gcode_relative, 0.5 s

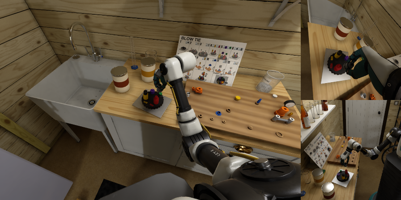R 534 -263 1073, 0 5 -100, 98 20 1, 19, tips 15 28 124, 24 62 126, 6 63 125, -10 43 56, -22 41 51. Base. Head -21 48. Camera 66 -31 1548, 62 -24 -75, -36 -93 0

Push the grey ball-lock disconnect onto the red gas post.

G91 G1 X6.5 Y9.9 Z-8.2 A0.1 B-0.2 C-1.0 S4.2
